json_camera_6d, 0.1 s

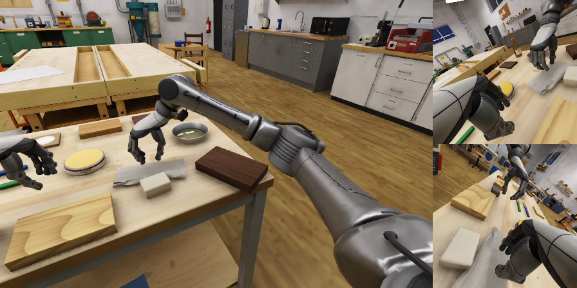R -204 41 676, -2 86 52, -97 11 -21, 29, tips 15 28 134, 25 73 136, 7 73 135, -11 73 131. L -421 80 536, 17 75 64, 1 64 -77, 30, tips 15 -27 134, 25 -73 135, 7 -74 135, -11 -74 131. Camera 448, 0 -85 -52
{"right": {"position": [-0.204, 0.041, 0.676], "rotation": [0.235, 0.507, -0.829, -0.972, 0.108, -0.210], "gripper": 0.029, "thumb": [0.015, 0.028, 0.134], "index": [0.025, 0.073, 0.136], "middle": [0.007, 0.073, 0.135], "ring": [-0.011, 0.073, 0.131]}, "left": {"position": [-0.421, 0.080, 0.536], "rotation": [0.986, -0.137, -0.099, 0.012, 0.644, -0.765], "gripper": 0.030, "thumb": [0.015, -0.027, 0.134], "index": [0.025, -0.073, 0.135], "middle": [0.007, -0.074, 0.135], "ring": [-0.011, -0.074, 0.131]}}

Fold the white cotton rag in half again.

{"right": {"position": [-0.207, 0.061, 0.682], "rotation": [0.226, 0.515, -0.827, -0.974, 0.105, -0.202], "gripper": 0.030, "thumb": [0.015, 0.027, 0.135], "index": [0.025, 0.073, 0.136], "middle": [0.007, 0.073, 0.135], "ring": [-0.011, 0.073, 0.131]}, "left": {"position": [-0.421, 0.080, 0.536], "rotation": [0.986, -0.137, -0.099, 0.012, 0.644, -0.765], "gripper": 0.030, "thumb": [0.014, -0.028, 0.134], "index": [0.025, -0.074, 0.136], "middle": [0.007, -0.074, 0.135], "ring": [-0.011, -0.075, 0.131]}}
